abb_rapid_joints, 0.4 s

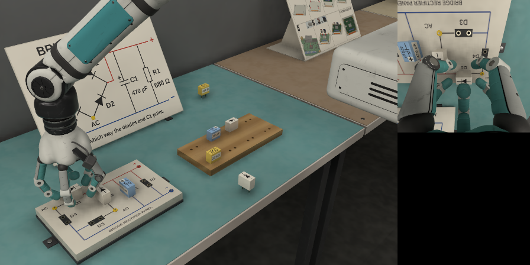R joints -42 80 52 1 49 5, 563 459 57, -2 0 -100, 81 59 -2, 46, tips 0 -37 146, 35 -11 147, 21 28 146, 12 -17 93, -32 -10 146. Torso joints 863. Camera -124 735 632, 62 -58 -53, -67 -74 1
MoveAbsJ [-42.0,80.1,51.9,1.4,48.7,4.8], vmax, fine, tool0;
g_MoveTo 45.5;
Set_thumb [0.0,-36.8,146.3];
Set_index [35.0,-11.3,147.0];
Set_middle [20.5,27.8,146.2];
Set_ring [12.3,-17.0,93.0];
Set_little [-32.1,-10.3,146.5];
Set_torso [862.5];

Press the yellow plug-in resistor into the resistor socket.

MoveAbsJ [-41.7,77.3,54.7,1.4,48.7,4.5], vmax, fine, tool0;
g_MoveTo 46.0;
Set_thumb [0.0,-36.0,146.4];
Set_index [35.6,-11.1,147.0];
Set_middle [20.6,27.7,146.0];
Set_ring [12.4,-17.1,93.0];
Set_little [-32.1,-10.4,146.5];
